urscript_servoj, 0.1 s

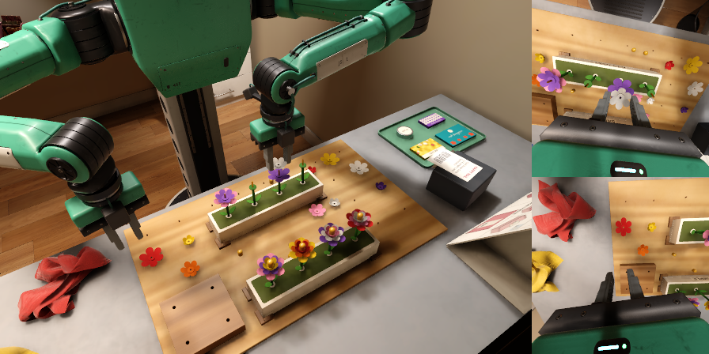R joints 95 60 -94 109 -88 89 -139, 549 -320 204, 0 0 -100, -15 99 0, 25. L joints 94 25 -97 112 91 -84 86, 486 36 171, 0 0 -100, 1 100 0, 36. Torso joints 640. Base. Camera 1005 -260 709, -64 32 -70, 49 87 -5
servoj([1.6544, 1.0439, -1.6391, 1.9032, -1.5302, 1.5617, -2.4330]) # right
rq_move(197) # right
servoj([1.6332, 0.4400, -1.6914, 1.9525, 1.5889, -1.4652, 1.5026]) # left
rq_move(171) # left
set_torso([0.640])
set_base([0.000, 0.000, 0.0000])

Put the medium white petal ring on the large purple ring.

servoj([1.6288, 0.4390, -1.6944, 1.9532, 1.5822, -1.4622, 1.5041]) # left
rq_move(174) # left
set_base([0.000, 0.000, 0.0002])
